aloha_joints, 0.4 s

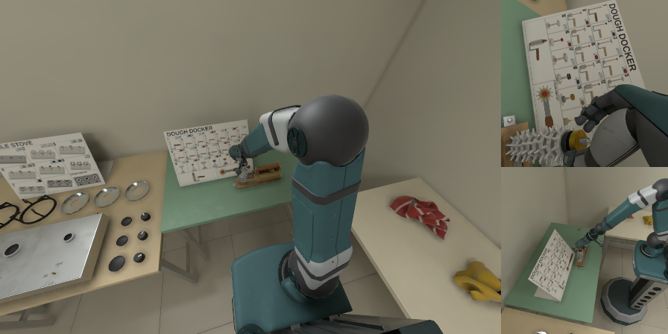R joints -13 14 126 -1 -31, 550 111 184, 20 -27 -94, 80 60 0, 38, tips 15 20 125, 24 72 125, 7 73 126. Torso joints 691. Base. Head -10 50. Camera 15 160 778, 63 -11 -77, -17 -98 0
[-0.230, 0.251, 2.195, -0.023, -0.533, 0.39, 0.015, 0.020, 0.125, 0.024, 0.072, 0.125, 0.007, 0.073, 0.126, 0.691, 0.000, 0.000, 0.000, -0.174, 0.874]

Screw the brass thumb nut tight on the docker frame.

[-0.235, 0.250, 2.200, -0.037, -0.564, 0.36, 0.015, 0.023, 0.125, 0.024, 0.071, 0.125, 0.007, 0.071, 0.126, 0.691, 0.000, 0.000, 0.000, -0.174, 0.874]
